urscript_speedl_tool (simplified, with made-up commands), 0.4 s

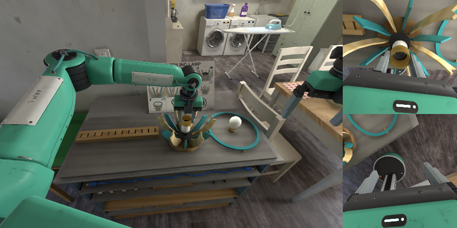R 378 266 278, 0 100 0, 97 0 -24, 110. L 67 451 454, 0 100 -1, 100 0 -4, 46. Base. Head 14 42. Camera 604, 0 67 74, 100 0 0

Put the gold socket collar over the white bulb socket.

right: speedl(in_tool([0.000, 0.000, 0.000, 0.00, 0.00, 0.00]), a=5)
right: rq_move(0)
left: speedl(in_tool([0.000, 0.000, 0.011, 0.00, 0.00, 0.00]), a=5)
left: rq_move(163)
set_base([0.000, 0.000, 0.000])
set_head([0.00, 0.00])
